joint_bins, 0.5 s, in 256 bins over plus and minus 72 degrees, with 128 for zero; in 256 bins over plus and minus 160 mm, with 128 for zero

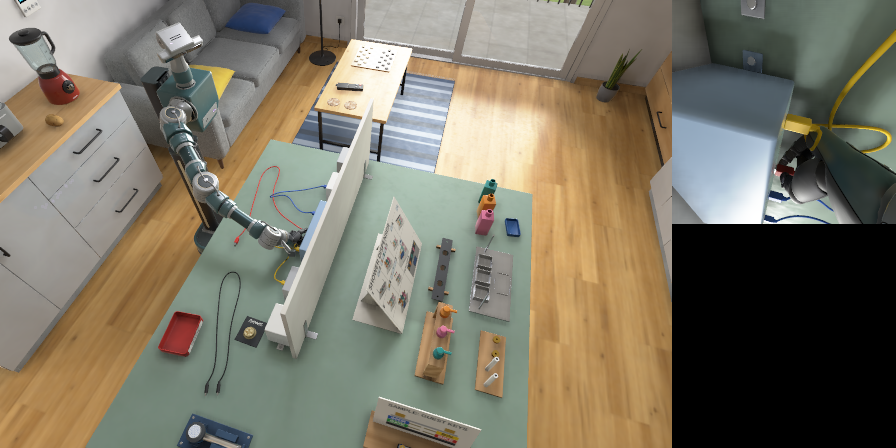R joints 69 44 -86 32 -41 69 -91, 681 -330 896, 46 88 -13, -11 -9 -99, 0, tips 7 43 121, 15 63 127, 7 45 63, -10 43 56, -22 42 51. Torso joints 721. Base. Camera 1099 -1251 2289, -18 57 -80, 96 29 -1

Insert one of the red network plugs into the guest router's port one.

124 138 130 143 129 117 131 32 126 95 141 121 162 143 128 128 133 128 127 133 128 126 135 128 128 128 128
